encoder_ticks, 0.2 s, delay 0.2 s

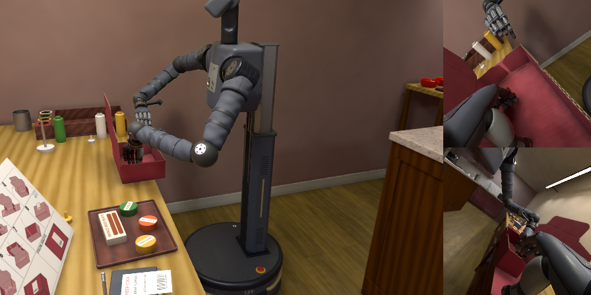R joints 42 73 -76 99 157 -56 -113, 379 -226 877, 0 57 -82, 0 82 57, 73, tips 15 3 125, 21 91 126, 4 91 126, -12 92 121, -28 93 108. L joints 35 29 -53 98 65 -66 -36, 455 31 808, 0 -1 -100, -12 99 -1, 72, tips 15 -3 124, 21 -90 126, 4 -90 125, -12 -91 121, -28 -93 108. Torso joints 715. Base. Camera 554 1522 1480, -28 -88 -37, -96 29 2
2531,2881,1181,3173,3833,1410,762,73,15,3,125,21,91,126,4,91,126,-12,92,121,-28,93,108,2441,2372,1443,3163,2790,1301,1639,72,15,-3,124,21,-90,126,4,-90,125,-12,-91,121,-28,-93,108,715,0,0,2048

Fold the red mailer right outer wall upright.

2202,2861,1462,3079,3910,1295,626,96,15,-13,123,21,106,124,4,106,125,-12,107,122,-28,103,103,2425,2365,1436,3129,2787,1329,1606,72,15,-3,124,21,-90,126,4,-91,125,-12,-91,121,-28,-93,108,715,0,0,2048
